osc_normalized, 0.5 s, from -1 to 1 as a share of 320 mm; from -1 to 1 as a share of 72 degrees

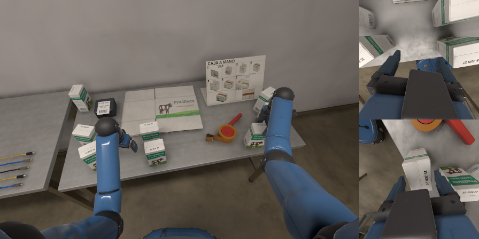R 619 -434 169, 0 -1 -100, 100 -3 0, 78. L 496 260 175, 18 0 -98, -15 -99 -3, 94. Base. Head 0 52. Camera 106 0 880, 62 0 -78, 0 -100 0

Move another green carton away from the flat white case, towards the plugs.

[0.000, 0.000, 0.099, 0.000, 0.000, 0.000, -0.65, 0.228, -0.134, 0.095, -0.038, -0.058, -0.537, -0.88, 0.000, 0.000, 0.000, 0.000, 0.000]
